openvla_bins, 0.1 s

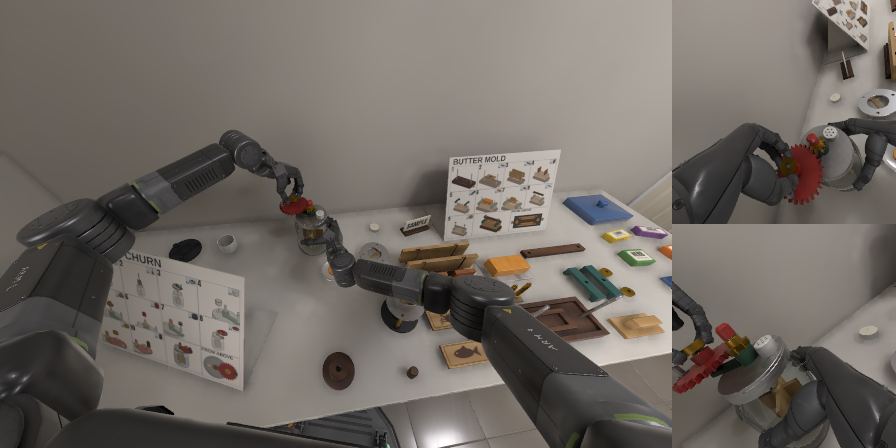R -74 25 767, -77 -11 62, 55 -61 58, 96, tips 15 -11 123, 21 114 119, 4 113 123, -13 110 120, -28 106 101. L -137 -84 694, 0 70 72, -61 57 -55, 18, tips 18 -29 124, 25 -65 126, 5 -60 125, -10 -41 57, -22 -41 52. Base. Head 7 46. Camera 652, 0 -69 -72

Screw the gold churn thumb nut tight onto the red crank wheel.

128 128 128 128 128 128 255 128 123 127 128 130 127 128 130 127 128 130 127 128 128 128 128 128 128 128 128 128 46 129 133 129 129 124 129 128 126 129 129 129 128 128 129 129 128 128 128 128 128
